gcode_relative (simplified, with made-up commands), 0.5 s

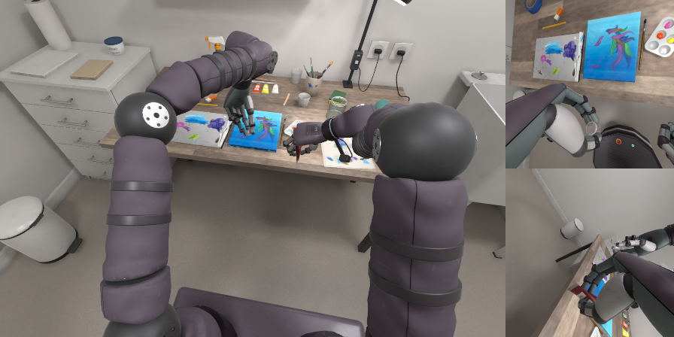R 650 -42 124, 37 15 -92, -11 99 12, 12, tips 15 27 139, 24 53 141, 6 56 140, -9 34 63, -23 33 57. L 651 130 193, -52 -34 -78, -54 -58 61, 16, tips 14 -24 139, 24 -53 140, 7 -57 140, -9 -36 57, -23 -36 52. Camera 50 14 715, 64 11 -76, 17 -99 0

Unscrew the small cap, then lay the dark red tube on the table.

T1 G91 G1 X102.8 Y-29.3 Z-35.0 A7.6 B11.2 C-29.7 S0.0
T2 G91 G1 X7.0 Y24.8 Z-1.1 A9.2 B-20.4 C-27.3 S1.2
